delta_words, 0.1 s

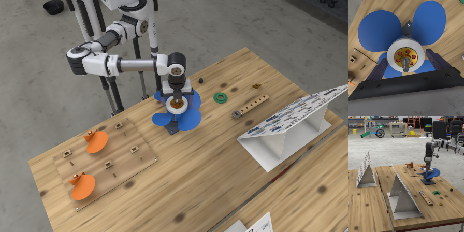R 3 815 638, 0 100 0, 100 -1 7, 104. Base. Camera 952, -1 82 57, 100 1 0

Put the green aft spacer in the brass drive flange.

R up 4 tipaway 0 B500500500
